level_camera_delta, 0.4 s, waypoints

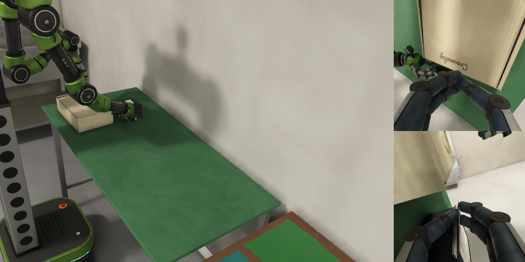R -374 987 1846, -53 0 85, 16 -98 10, 0, tips 0 -7 144, 12 6 146, -12 4 146. L -587 873 1922, 44 85 -30, -55 52 65, 0, tips 0 4 145, 12 -5 146, -12 -6 146. Base. Camera 1071, 4 52 85, 100 -9 0

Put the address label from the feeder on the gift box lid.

R502490501487499521500t500514493i500489495m500489495 L500500500500500500501t500499499i500502499m500501500 B500500500
